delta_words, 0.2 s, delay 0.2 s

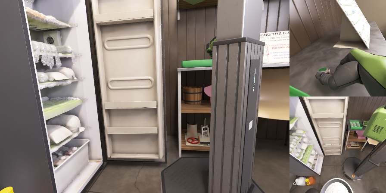R 658 3 1439, 7 72 69, 100 0 -10, 11, tips 62 26 114, 21 59 125, 5 45 113, -11 44 109. Base. Camera 882, -1 19 98, 100 5 0

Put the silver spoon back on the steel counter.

R right 0 tipaway 0 open 11t500498500i500506500m499512509r499511507 B500500500
